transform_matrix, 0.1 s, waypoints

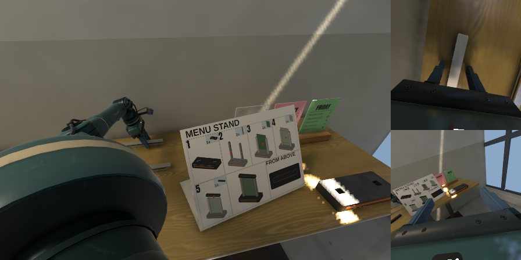R 281 -364 295, 83 55 -7, 55 -83 -5, 110. L 332 723 17, 29 -17 -94, -49 -87 0, 50. Base. Head 50 34. Camera 86 68 528, 53 64 -56, 77 -64 0
right matrix: 0.087 0.548 0.832 0.281 -0.005 -0.835 0.551 -0.364 0.996 -0.052 -0.070 0.295; gripper: 0.110
left matrix: 0.821 -0.493 0.288 0.332 -0.464 -0.870 -0.165 0.723 0.332 0.002 -0.943 0.017; gripper: 0.050
base: 0.000 0.000 0.000
head: 0.874 0.590

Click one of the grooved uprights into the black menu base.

left matrix: 0.825 -0.485 0.290 0.332 -0.457 -0.874 -0.164 0.723 0.333 0.003 -0.943 0.018; gripper: 0.004
head: 0.872 0.591
